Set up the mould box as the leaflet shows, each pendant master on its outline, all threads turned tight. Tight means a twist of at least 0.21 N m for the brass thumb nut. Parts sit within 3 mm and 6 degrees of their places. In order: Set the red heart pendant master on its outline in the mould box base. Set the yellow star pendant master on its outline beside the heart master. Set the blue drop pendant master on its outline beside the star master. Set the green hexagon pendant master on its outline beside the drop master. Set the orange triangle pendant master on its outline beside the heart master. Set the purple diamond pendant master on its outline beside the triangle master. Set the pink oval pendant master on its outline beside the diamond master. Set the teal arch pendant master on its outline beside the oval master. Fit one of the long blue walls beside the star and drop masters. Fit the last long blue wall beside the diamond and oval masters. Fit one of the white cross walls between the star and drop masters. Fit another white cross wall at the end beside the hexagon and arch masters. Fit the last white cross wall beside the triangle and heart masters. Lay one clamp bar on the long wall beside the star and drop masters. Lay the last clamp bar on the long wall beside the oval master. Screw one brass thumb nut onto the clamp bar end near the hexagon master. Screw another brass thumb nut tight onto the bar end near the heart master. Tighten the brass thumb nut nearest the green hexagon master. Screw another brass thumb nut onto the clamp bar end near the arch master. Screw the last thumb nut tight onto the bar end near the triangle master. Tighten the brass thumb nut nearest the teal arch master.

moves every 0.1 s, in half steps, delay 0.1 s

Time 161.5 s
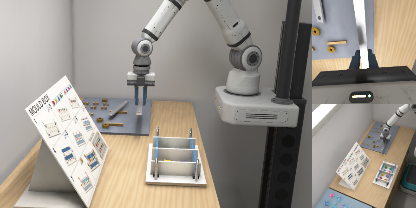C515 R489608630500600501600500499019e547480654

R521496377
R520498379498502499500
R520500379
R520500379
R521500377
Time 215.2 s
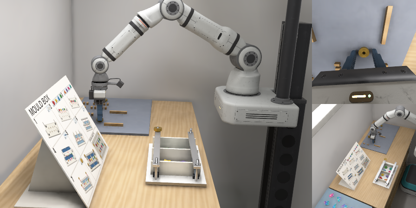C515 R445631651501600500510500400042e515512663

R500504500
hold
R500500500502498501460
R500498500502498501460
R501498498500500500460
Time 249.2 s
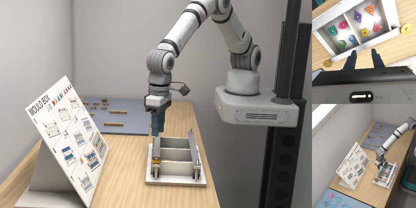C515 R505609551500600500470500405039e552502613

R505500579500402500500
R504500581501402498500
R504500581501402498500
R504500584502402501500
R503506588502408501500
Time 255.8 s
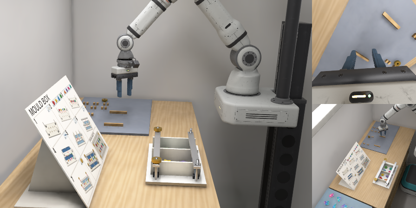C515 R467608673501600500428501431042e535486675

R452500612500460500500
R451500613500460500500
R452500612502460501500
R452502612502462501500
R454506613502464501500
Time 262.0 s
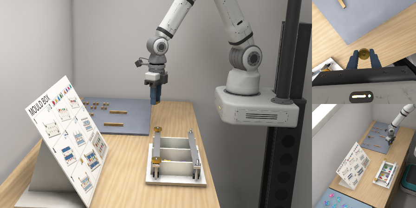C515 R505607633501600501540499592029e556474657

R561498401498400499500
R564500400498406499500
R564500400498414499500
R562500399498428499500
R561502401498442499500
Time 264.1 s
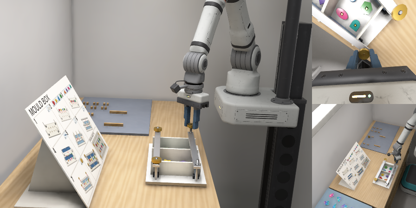C515 R535614585500600501432499573029e567480630

R500506500
R500508500
R500508500
hold
hold
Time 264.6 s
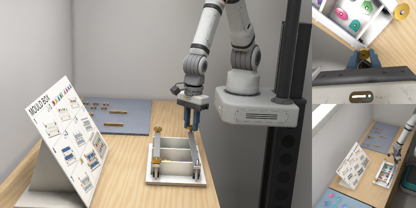C515 R535616585500600501432499573029e566481629

hold
R500504500
R500508500
R500510500
R500508500
R500506500
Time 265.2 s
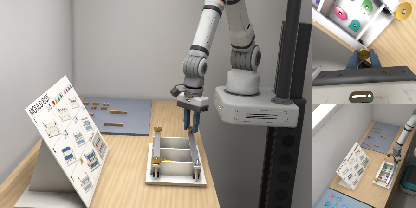C515 R535618585500600501432499573029e566482628

R500504500499508502500
R500504500500548500500
R500504500500590500500
R500504500500616500500
R500504500500622500500
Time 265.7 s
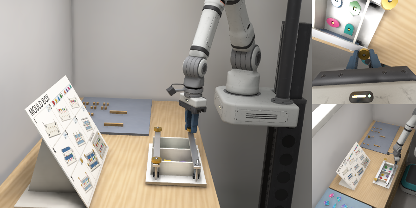C515 R535618585500600501475499597029e566482628

R500504500500624500500
R501504498500624500500
R501504498500624500500
R501504498500624500500
R501504498500624500500
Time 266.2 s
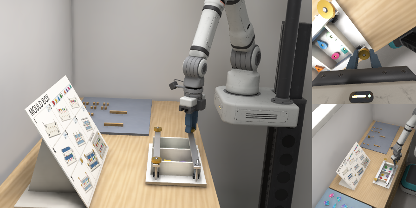C515 R535618586500600501572499570029e566482628

R500504497500622500500
R500504497500622500500
R500504497499624502500
R500504497499624502500
R500502497498624499500
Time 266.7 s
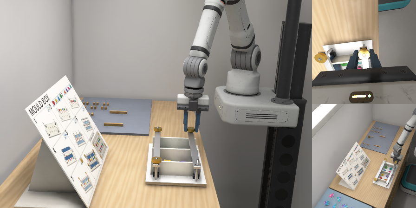C515 R536618585499600501596501473029e566482628

R498502499498622499500
R500502500500622500500
R500502500500622500500
R500502500500622500500
R500502500500622500500
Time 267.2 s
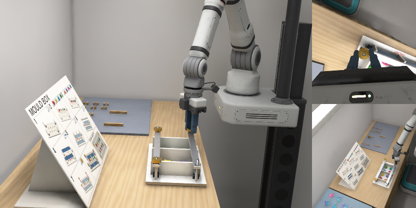C515 R535618585500600501525501403027e566482628

R500502500500622500500
R501502498500624500500
R501502498500622500500
R501502498500622500500
R501502498500622500500
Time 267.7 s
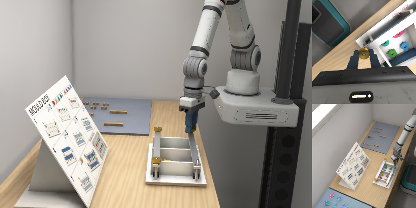C515 R535618586500600501428501430027e565482628

R500502497500622500500
R500502497500622500505
R500502497500622500500
R500502497500616500500
R500502497500576500500
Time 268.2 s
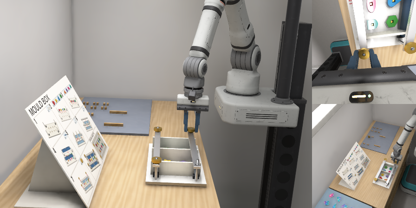C515 R536618586500600501403500526027e565482628

R500500497499532502500
hold
hold
R498500499500500500500
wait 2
R498502499500452500510
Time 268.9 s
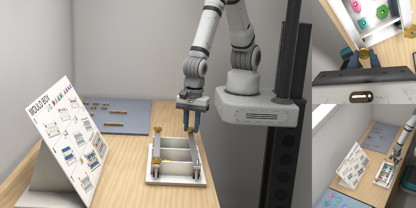C515 R536618586500600501408500540027e565482628

R498502499500406500508
R500502497500378500500
R500500500500378500500
R500498500500378500500
R500498500500378500500
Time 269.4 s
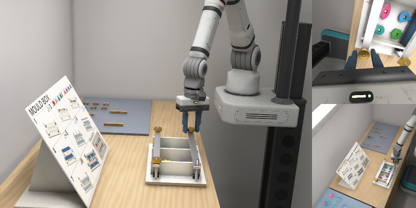C515 R535619585500600501408500460035e565482627

R500500500500378500500
R500500500500378500500
R500500500500378500500
R500500500500378500500
R500500500500378500500
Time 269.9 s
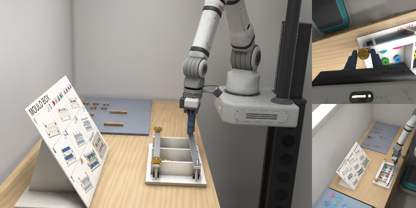C515 R535619585500600500489500401035e565482628

R500500500500378500500
R500500500500378500500
R500500500500378500500
R500500500500378500500
R500498500502378501500
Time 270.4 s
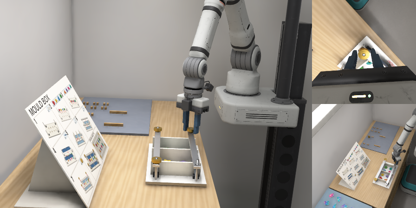C515 R535619585500600500586500449035e565482628

R500498500502378501500
R500500500500378500500
R502500501500378500500
R499500502500378500500
R500500500500378500500
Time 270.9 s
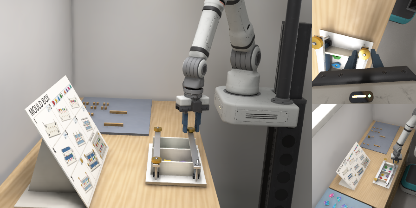C515 R535619585500600500587500549035e565482628

R500500500500378500500
R500500500500378500500
R500498500500378500500
R500500500500378500500
R500500500500394500489
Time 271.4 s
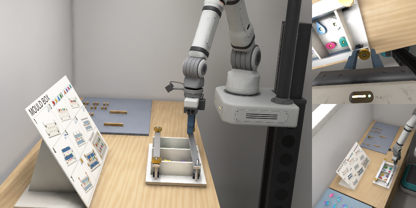C515 R535618585500600501511499599035e565482628

R500500500500470500500
R500500500500558500500
R500500500500610500500
R501500498500622500500
R501500498499622502500
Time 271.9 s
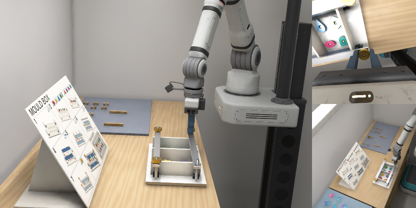C515 R535619585501600501527499596029e565482627

R501500498499624502492
R501498498500624500500
R500498497500624500500
R500498497500622500504
R500498497500622500500
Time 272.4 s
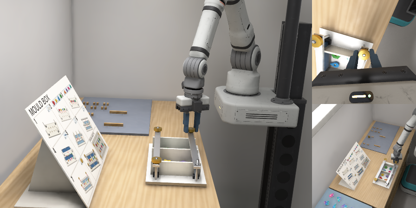C515 R535619586500600501597500525029e565482628

R500498497500622500500
R500498497499624502500
R500498497499624502500
R498498499499624502500
R498498499500622500500
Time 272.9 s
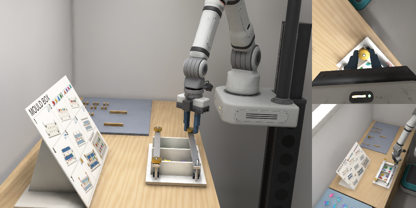C515 R536619586500600501562501421029e565482627

R498498499500622500500
R498498499499622502500
R498498499499624502500
R498498499499622502500
R498498499500622500500
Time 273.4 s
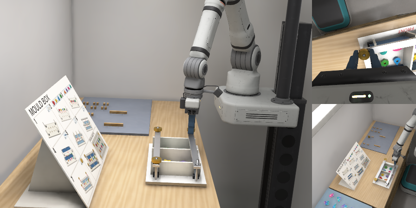C515 R536619585500600501463501407029e565482627

R497498500500622500500
R497498500499622502500
R497498500499622502500
R497498500500622500500
R499498502500622500500
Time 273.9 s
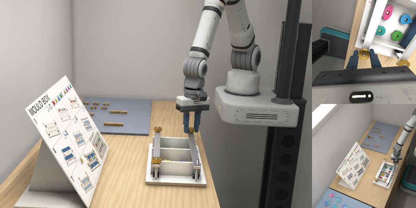C515 R536619585500600501403500475029e565482627

R499498502500616500500
R500498500500576500500
R500498500500532500500
hold
hold
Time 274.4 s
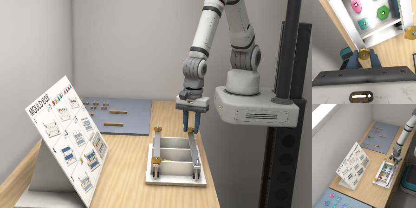C515 R535619585501600501408500539029e565482627

hold
hold
R500496500
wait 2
R500496500500454500510
R500496500500408500507
R500496500499380502500
R499496502499378502500
R500498503500378500500
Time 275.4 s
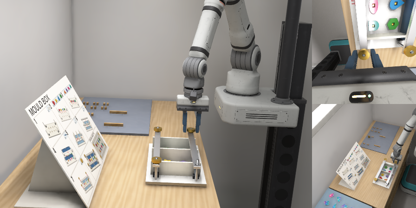C515 R535618585500600500402500480036e566482628

R500500500500378500500
R500500500500378500500
R500500500500378500500
R500500500502378501500
R500500500500378500500
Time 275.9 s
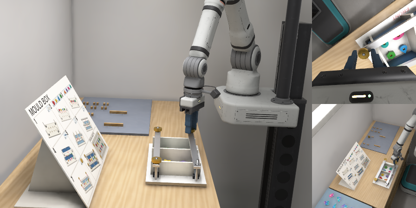C515 R535618585500600500459500409036e565482628

R500500500500378500500
R500500500500378500500
R500500500502378501500
R500500500500378500500
R500498500500378500500
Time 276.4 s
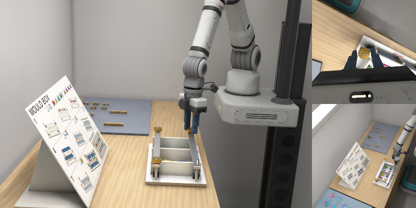C515 R535618585500600501566501425036e565482628

R500498500500378500500
R502500501502378501500
R502500501500378500500
R500500500500378500500
R500500500500378500500
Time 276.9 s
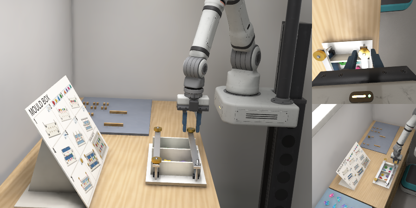C515 R536618585500600500600500510036e566482628

R500500500500378500500
R500500500500378500500
R500498500500380500500
R500500500500378500500
R500500500500378500500
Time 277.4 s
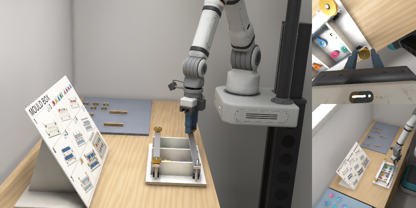C515 R535618585500600501542499591036e565482628

R500500500500394500488
R500498500500472500500
R500498500499558502500
R500500500499610502500
R500500500500622500500
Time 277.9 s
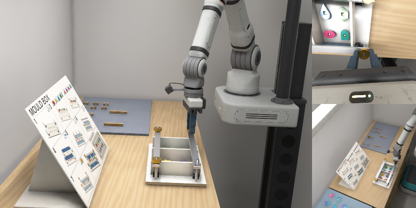C515 R535618585500600501507499600028e566482628

R501500498500622500495
R501500498500622500500
R500500497500622500500
R500500497500622500500
R500500497500622500500
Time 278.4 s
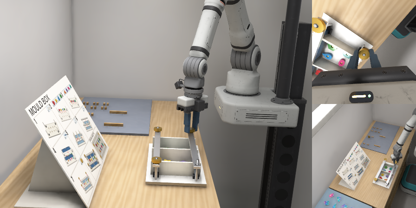C515 R535618586500600501590500544027e565482628

R500500497500622500500
R500498497499622502500
R500498497499622502500
R498498499499622502500
R498498499500622500500
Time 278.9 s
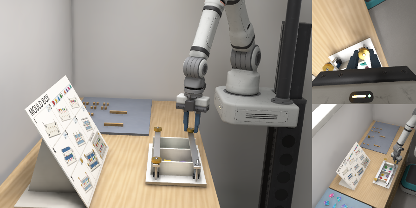C515 R536618586500600501588500453027e566482628

R498498499500622500500
R498498499499622502500
R498498499499622502500
R498498499499622502500
R498498499500622500500
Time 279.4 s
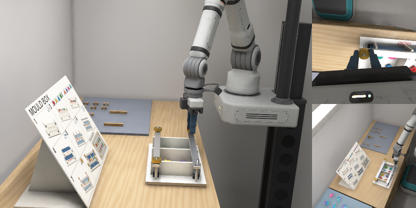C515 R536618585500600501504501400027e566482628

R498498499500624500500
R497498500499624502500
R497498500499622502500
R497498500500622500500
R497498500500622500500
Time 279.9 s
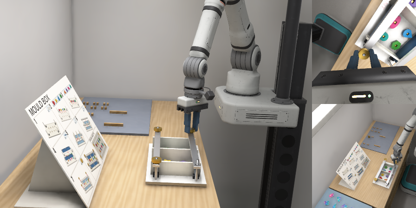C515 R536618585500600501410501456027e565482628

R497498500500622500500
R499498502500614500500
R500498500500576500500
hold
R500498500500506500500
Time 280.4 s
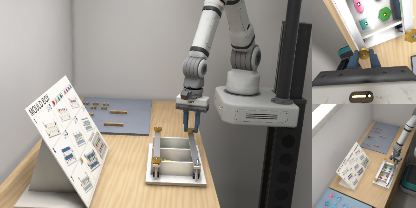C515 R535619585500600501408500539027e565482628

hold
hold
R500498500500456500510
R500498500500412500508
R500498500500388500500
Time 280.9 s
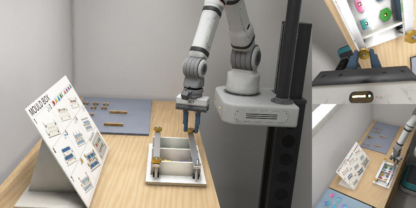C515 R535618585500600501403500523033e565482628

R500500500500386500500
R500500500500386500500
R500500500500386500500
R500500500500386500500
R500500500500386500500
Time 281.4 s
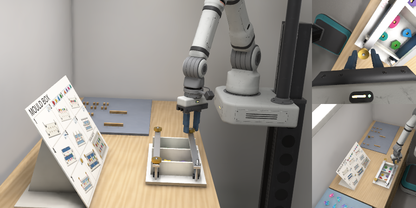C515 R535618585500600501427501432035e565482628

R500500500500386500500
R502500501500386500500
R502498501500386500500
R500498500500386500500
R500500500500386500500
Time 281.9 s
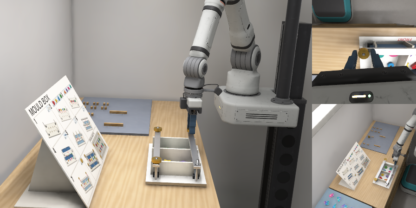C515 R536618585500600501516501401035e566482628

R499500502500386500500
R499500502500386500500
R500498500500386500500
R500500500500386500500
R500500500500386500500
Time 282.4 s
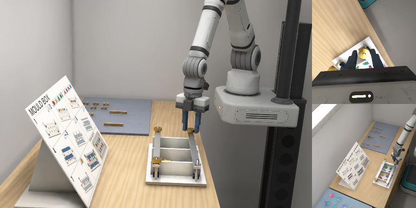C515 R535618585500600500594500467035e565482628

R500500500500386500500
R500500500500386500500
R500500500500386500500
R500500500500386500500
R500500500500386500500
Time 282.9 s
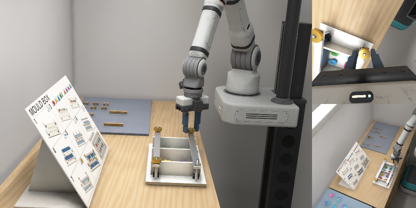C515 R535618585501600500580499560035e565482628

R500500500499386502500
R500498500499386502500
R502498501500400500489
R500500500500472500500
R500500500500554500500
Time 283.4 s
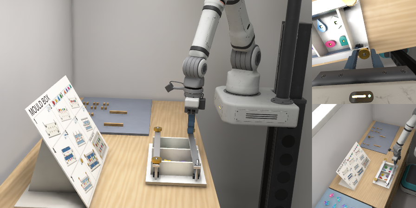C515 R535618585500600501514499599030e565482628

R500500500500604500500
R501500498500614500500
R500500497500614500500
R500500497500614500495
R500500497500616500500
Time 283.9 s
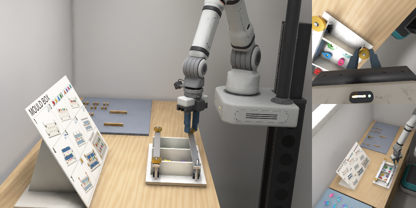C515 R535618586500600501588499548027e565482628

R500500497500616500500
R500498497500616500500
R500498497500614500500
R498498499499614502500
R498498499499614502500
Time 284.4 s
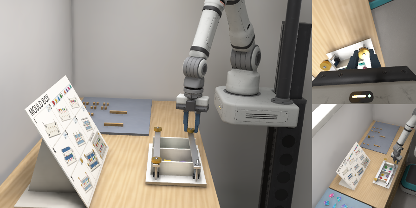C515 R536618586500600501593500462027e565482628

R498498499500616500500
R498498499500614500500
R498498499500614500500
R498498499499614502500
R498498499499614502500
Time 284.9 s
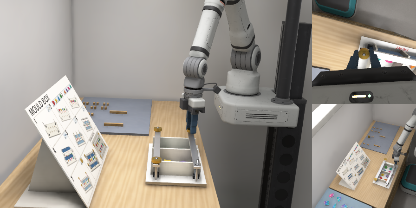C515 R536618585500600501520501402027e565482628

R498498499500614500500
R498498499500614500500
R498498499500616500500
R497498500500614500500
R497498500500614500500
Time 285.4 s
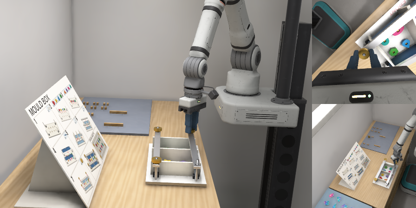C515 R536618585500600501423501436027e565482628

R497498500500614500500
R497498500500616500500
R497498500500614500500
R500498500500606500500
R500498500500570500500
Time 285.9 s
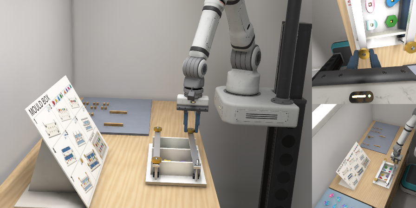C515 R536619585500600500402500518027e565482628

R500498500500532500500
hold
hold
R500498500500498500512
hold
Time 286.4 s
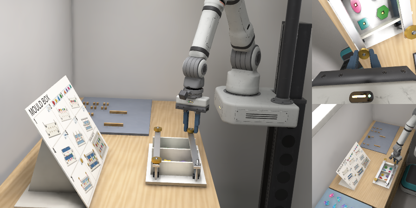C515 R535619585500600500408500540027e565482628

hold
hold
hold
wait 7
R500486500
R496468502
